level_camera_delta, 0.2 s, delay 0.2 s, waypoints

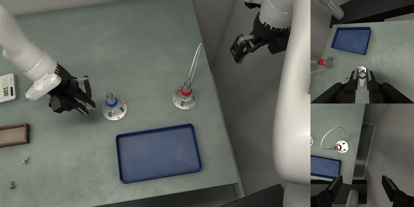R 239 603 377, 0 100 0, 94 0 34, 85. L -205 730 291, 48 84 -26, -85 37 -38, 18. Camera 886, -1 93 38, 100 1 0

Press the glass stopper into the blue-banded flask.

R500500500 L509480511478477484483
